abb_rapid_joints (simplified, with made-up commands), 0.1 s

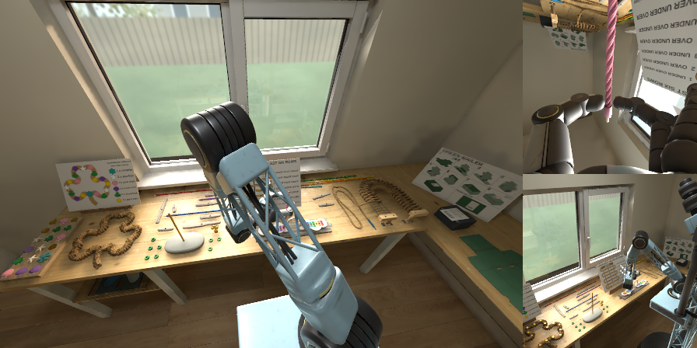R joints -37 41 -9 137 -86 84 85, 555 -41 276, 46 -89 -1, 89 46 -4, 13, tips 0 -21 158, 30 125 157, 0 16 160, -30 125 157. Torso joints 505. Base. Camera 24 188 906, 75 -14 -65, -19 -98 0
MoveAbsJ [-37.1,41.0,-8.7,136.8,-86.4,84.1,85.0], v10, fine, tool0;
g_MoveTo 13.0;
Set_thumb [0.0,-20.7,157.7];
Set_index [30.3,124.6,156.8];
Set_middle [0.0,15.6,159.9];
Set_ring [-30.3,124.6,156.8];
Set_torso [505.2];
Set_base [0.0,0.0,0.0];

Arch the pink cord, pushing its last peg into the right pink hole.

g_MoveTo 5.1;
Set_thumb [0.0,-16.8,157.7];
Set_index [30.3,124.6,156.4];
Set_middle [0.0,10.6,159.9];
Set_ring [-30.3,124.6,156.7];
Set_base [-0.1,0.0,0.0];
